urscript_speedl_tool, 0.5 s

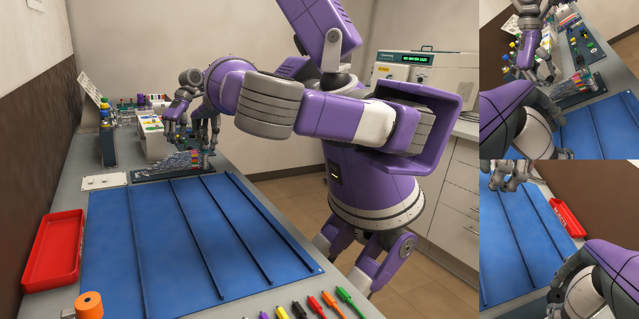R -207 330 1003, -1 100 0, -47 -1 -88, 18, tips 15 30 124, 24 63 125, 7 63 125, -10 43 56. L -84 285 837, 0 100 0, 61 0 -79, 31, tips 15 -24 125, 24 -70 126, 7 -70 126, -10 -41 66. Base. Camera 462, 1 37 93, 100 -3 0

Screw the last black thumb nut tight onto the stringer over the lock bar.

speedl(in_tool([0.114, -0.134, 0.008, 0.00, 0.00, -0.18]), a=5) # right
rq_move(245) # right
set_thumb([0.000, 0.000, 0.000]) # right
set_index([0.000, 0.000, 0.000]) # right
set_middle([0.000, 0.000, 0.000]) # right
set_ring([0.000, 0.000, 0.000]) # right
speedl(in_tool([0.000, 0.000, 0.000, 0.00, 0.00, 0.00]), a=5) # left
rq_move(171) # left
set_thumb([0.000, 0.000, 0.000]) # left
set_index([0.000, 0.000, 0.000]) # left
set_middle([0.000, 0.000, 0.000]) # left
set_ring([0.000, 0.000, 0.000]) # left
set_base([0.000, 0.000, 0.000])
